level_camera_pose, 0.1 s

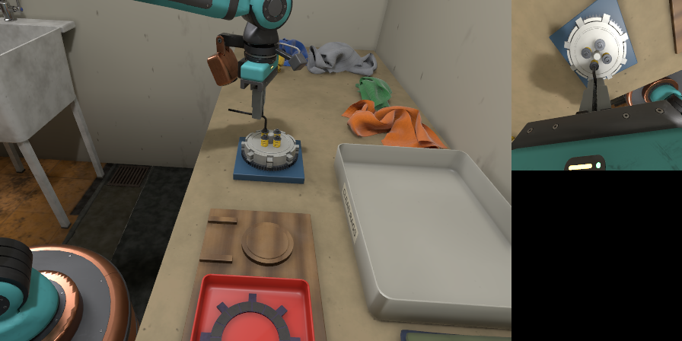R 18 336 657, -1 100 -1, -33 -1 -94, 4. Camera 460, 2 61 79, 100 -4 0
R504584414499600499467499406004

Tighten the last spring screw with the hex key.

R505585415499600499453499412000
